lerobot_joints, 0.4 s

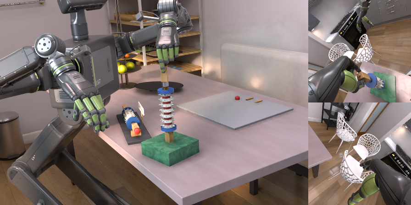R joints 92 111 -62 130 -95 84 -141, 299 -462 267, 0 0 -100, 94 -35 -1, 96, tips 15 -12 123, 21 106 124, 4 106 125, -13 107 122, -28 104 102. L joints 107 18 -76 98 105 -70 7, 384 -84 323, -1 1 -100, -21 98 1, 10, tips 16 -29 124, 16 -63 125, 7 -45 62, -10 -43 56, -22 -41 51. Torso joints 331. Base. Camera 816 -1284 604, -35 89 -30, 93 35 -8
{"right_j1.pos": 91.9, "right_j2.pos": 111.4, "right_j3.pos": -62.4, "right_j4.pos": 129.5, "right_j5.pos": -94.7, "right_j6.pos": 84.2, "right_j7.pos": -141.5, "right_grip.pos": 100, "right_thumb_x.pos": 15.0, "right_thumb_y.pos": -12.0, "right_thumb_z.pos": 123.1, "right_index_x.pos": 21.1, "right_index_y.pos": 105.6, "right_index_z.pos": 124.2, "right_middle_x.pos": 4.0, "right_middle_y.pos": 106.3, "right_middle_z.pos": 125.3, "right_ring_x.pos": -12.5, "right_ring_y.pos": 106.7, "right_ring_z.pos": 121.6, "right_little_x.pos": -28.1, "right_little_y.pos": 104.4, "right_little_z.pos": 102.2, "left_j1.pos": 106.7, "left_j2.pos": 18.0, "left_j3.pos": -76.0, "left_j4.pos": 98.1, "left_j5.pos": 105.1, "left_j6.pos": -69.6, "left_j7.pos": 7.1, "left_grip.pos": 10, "left_thumb_x.pos": 15.7, "left_thumb_y.pos": -29.3, "left_thumb_z.pos": 124.1, "left_index_x.pos": 16.3, "left_index_y.pos": -62.9, "left_index_z.pos": 125.3, "left_middle_x.pos": 6.7, "left_middle_y.pos": -44.9, "left_middle_z.pos": 62.2, "left_ring_x.pos": -10.1, "left_ring_y.pos": -43.4, "left_ring_z.pos": 55.8, "left_little_x.pos": -21.8, "left_little_y.pos": -41.4, "left_little_z.pos": 51.0, "t1.pos": 330.8, "forward.pos": 0.0, "left.pos": 0.0, "turn_left.pos": 0.0}

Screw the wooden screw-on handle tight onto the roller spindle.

{"right_j1.pos": 91.9, "right_j2.pos": 111.4, "right_j3.pos": -62.4, "right_j4.pos": 129.6, "right_j5.pos": -94.7, "right_j6.pos": 84.3, "right_j7.pos": -141.4, "right_grip.pos": 100, "right_thumb_x.pos": 14.9, "right_thumb_y.pos": -12.0, "right_thumb_z.pos": 123.1, "right_index_x.pos": 21.1, "right_index_y.pos": 105.6, "right_index_z.pos": 124.2, "right_middle_x.pos": 3.9, "right_middle_y.pos": 106.3, "right_middle_z.pos": 125.3, "right_ring_x.pos": -12.6, "right_ring_y.pos": 106.7, "right_ring_z.pos": 121.6, "right_little_x.pos": -28.2, "right_little_y.pos": 104.3, "right_little_z.pos": 102.2, "left_j1.pos": 98.5, "left_j2.pos": 8.5, "left_j3.pos": -67.1, "left_j4.pos": 78.9, "left_j5.pos": 120.5, "left_j6.pos": -88.0, "left_j7.pos": -40.6, "left_grip.pos": 0, "left_thumb_x.pos": 16.8, "left_thumb_y.pos": -45.3, "left_thumb_z.pos": 119.4, "left_index_x.pos": 18.3, "left_index_y.pos": -47.6, "left_index_z.pos": 120.4, "left_middle_x.pos": 6.7, "left_middle_y.pos": -44.9, "left_middle_z.pos": 62.1, "left_ring_x.pos": -10.2, "left_ring_y.pos": -43.7, "left_ring_z.pos": 55.6, "left_little_x.pos": -21.1, "left_little_y.pos": -40.6, "left_little_z.pos": 51.6, "t1.pos": 330.8, "forward.pos": 0.0, "left.pos": 0.0, "turn_left.pos": 0.0}
